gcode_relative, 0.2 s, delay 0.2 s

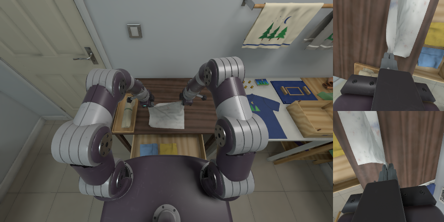R 519 -111 948, 28 10 -95, 96 0 28, 5. L 502 98 944, 22 -23 -95, -97 0 -22, 2. Base. Head 0 57. Camera 13 0 1637, 54 0 -84, 0 -100 0

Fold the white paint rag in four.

T1 G91 G1 X0.8 Y0.1 Z-1.7 A0.0 B0.0 C0.0 S0.3
T2 G91 G1 X1.8 Y-0.5 Z-1.5 A-0.1 B0.3 C-0.1 S2.5
